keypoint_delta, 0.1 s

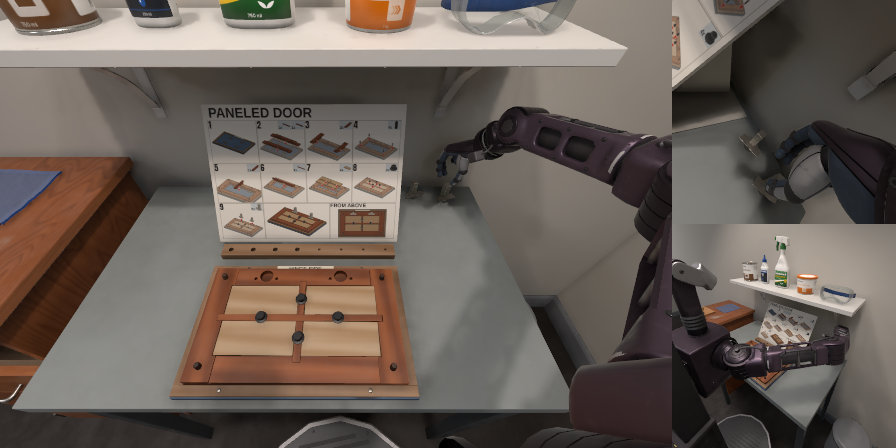R 272 419 529, -2 100 0, -41 0 91, 26, tips 13 20 105, 20 59 105, 6 59 105, -8 34 56, -18 33 50. Base. Camera 517, 0 74 67, 100 0 0

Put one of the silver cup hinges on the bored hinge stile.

R512519523499501505506500498t500500500i500500500m500500500r500500500l500500500 B500500500
